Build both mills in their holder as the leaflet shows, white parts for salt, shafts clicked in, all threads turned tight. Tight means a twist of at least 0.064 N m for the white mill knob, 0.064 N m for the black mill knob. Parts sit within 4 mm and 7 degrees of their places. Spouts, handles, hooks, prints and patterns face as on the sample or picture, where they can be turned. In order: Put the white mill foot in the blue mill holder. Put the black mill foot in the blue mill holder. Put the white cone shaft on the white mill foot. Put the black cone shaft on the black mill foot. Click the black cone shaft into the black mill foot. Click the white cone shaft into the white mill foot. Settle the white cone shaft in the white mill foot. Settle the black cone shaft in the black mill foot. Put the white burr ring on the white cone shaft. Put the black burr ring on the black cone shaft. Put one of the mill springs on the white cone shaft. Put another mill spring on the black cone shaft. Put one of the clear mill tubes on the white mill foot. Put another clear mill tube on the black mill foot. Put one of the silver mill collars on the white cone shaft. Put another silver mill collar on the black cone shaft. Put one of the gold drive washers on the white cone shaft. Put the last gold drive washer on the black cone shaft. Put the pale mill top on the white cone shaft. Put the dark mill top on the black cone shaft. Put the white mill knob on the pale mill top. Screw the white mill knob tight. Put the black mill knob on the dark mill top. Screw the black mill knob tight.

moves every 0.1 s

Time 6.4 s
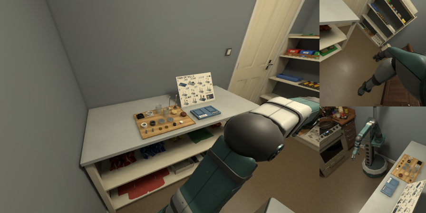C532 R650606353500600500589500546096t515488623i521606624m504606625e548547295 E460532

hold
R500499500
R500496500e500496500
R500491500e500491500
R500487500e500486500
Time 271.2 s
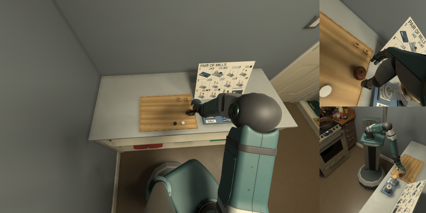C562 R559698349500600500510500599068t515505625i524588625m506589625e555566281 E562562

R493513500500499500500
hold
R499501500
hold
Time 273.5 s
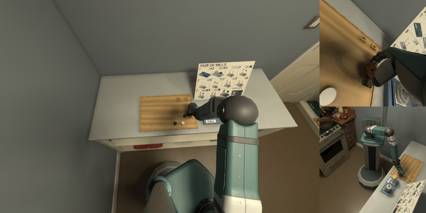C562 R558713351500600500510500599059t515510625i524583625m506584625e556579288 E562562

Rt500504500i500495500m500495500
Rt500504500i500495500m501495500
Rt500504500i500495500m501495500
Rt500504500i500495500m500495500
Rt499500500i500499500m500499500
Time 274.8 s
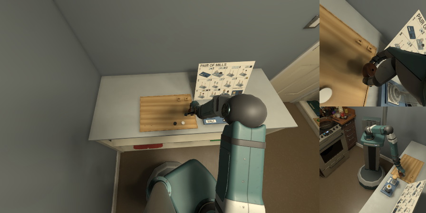C562 R561704351500600500512500599048t515515624i524576625m507578625e557572284 E562562

R525451499500505500500
R526449499500505500500
R527449499500505500500
R530451499500506500500
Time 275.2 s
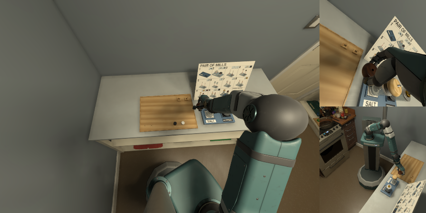C562 R571683351500600500519500598048t515514624i524576625m507578625e560557274 E562562

R536455499500507500500
R543463499499508500500
R550474499499509500500
R555484498500510500500
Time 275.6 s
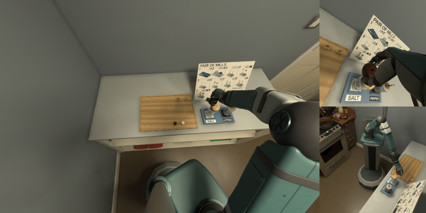C562 R588667351500600500530500595048t515514624i524576625m507578625e565550266 E562562

R557490498500510500500
R559492498500510500500
R559492498500510499500
R555493497500509499500
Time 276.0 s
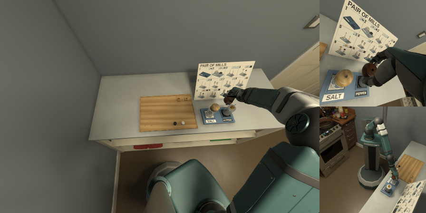C562 R612663351499600500544500590048t515514624i524576625m507578625e574552264 E562562

R548494497500507499500
R536495498500505499500
R522497498500503500500
R511498498500502500500
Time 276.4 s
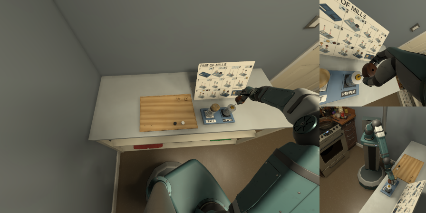C562 R627661351500600499551501586048t515514624i524576625m507578625e580555264 E562562

R504499499
hold
R501500500
hold
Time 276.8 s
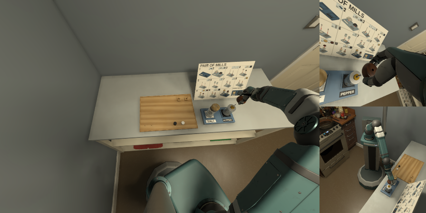C562 R628661351500600500552500586048t515514624i524576625m507578625e580555264 E562562

hold
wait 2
R499505500
R499511500
R499519500
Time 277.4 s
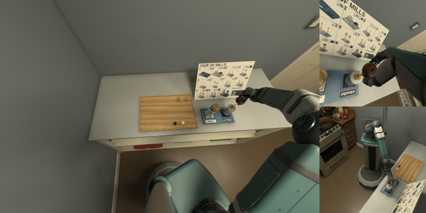C562 R628664351500600500552500586048t515514624i524576625m507578625e581556265 E562562

R499522501
R499519501
R499514500
R500508500501500499500
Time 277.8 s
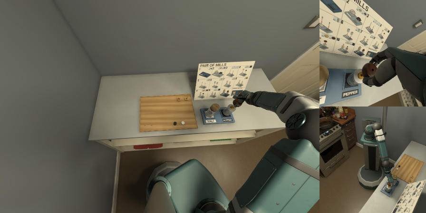C562 R627672351500600500552500586048t515514624i524576625m507578625e582560268 E562562

R500505499
R500503499500500500500
hold
hold
hold
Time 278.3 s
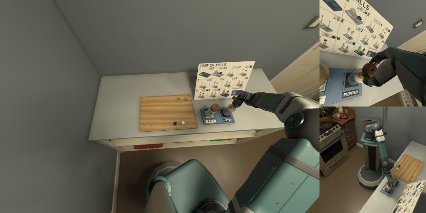C562 R627673351500600500551500586048t515514624i524576625m507578625e583561268 E562562

R500506500
R500513500
R500518500
R500518500
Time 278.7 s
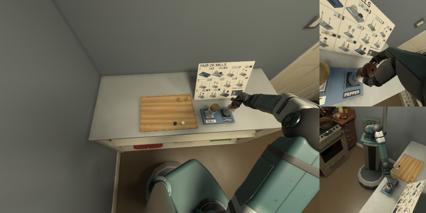C562 R627678351500600500551500586048t515514624i524576625m507578625e583563270 E562562

R500513500
R500509500
hold
hold
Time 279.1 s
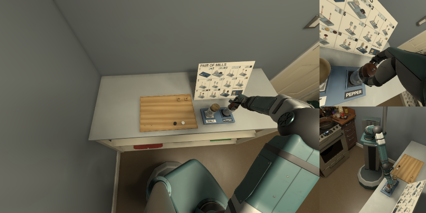C562 R627682351500600500551500586048t515514624i524576625m507578625e584566271 E562562

hold
R500500499t500510499i500495499m500494499
Rt500503500i500498500m500498500
Rt500499500i500501500m500501500
Rt500497500i500503500m500503500
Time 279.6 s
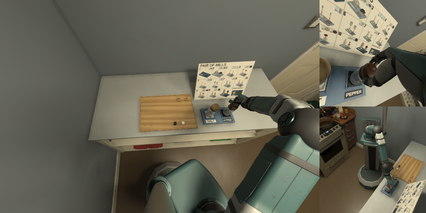C562 R627682351500600500551500586050t515513624i524577626m507579625e584566271 E562562

Rt500495500i500505500m500505500
Rt500493500i500510500m500509500
Rt500495500i500508500m500506500
Rt500498500i500504500
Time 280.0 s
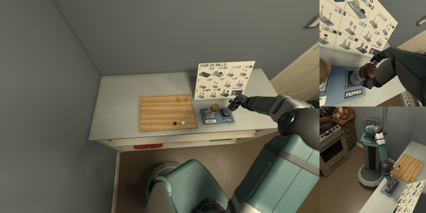C562 R627682351500600500551500586065t515507624i524586626m507586625e584566271 E562562

R500499500
R500493500
R499486500
R490479497500499500500
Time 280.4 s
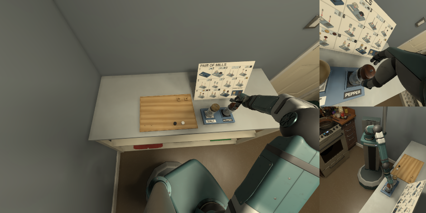C562 R627678351500600500551500586064t515507624i524586626m507587625e584564270 E562562

R478476494500497500500
R464481491500495500500
R453490489500493500500
R447496488499492500500
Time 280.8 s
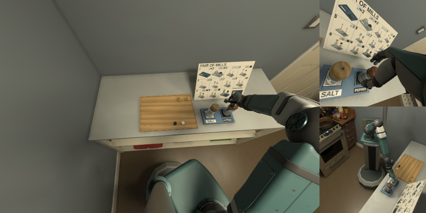C562 R611671347500600501544499590064t515507624i524586626m507587625e576555266 E562562

R446497488499492500500
R446498487500492501500
R446501487500491501500
R447509488500491500500
